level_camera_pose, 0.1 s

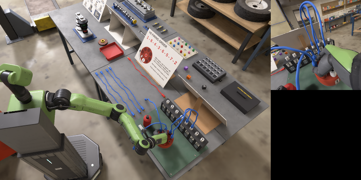R 162 1155 516, 8 64 76, 100 -2 -9, 4, tips 17 36 122, 17 65 126, 6 46 62, -10 43 56. Base. Camera 2113, 0 81 58, 100 0 0
R540789379508564576600498491004t500500500i500500500m500500500r500500500 B500500500

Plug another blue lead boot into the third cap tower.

R541789378509564576599498490007t500499499i500505500
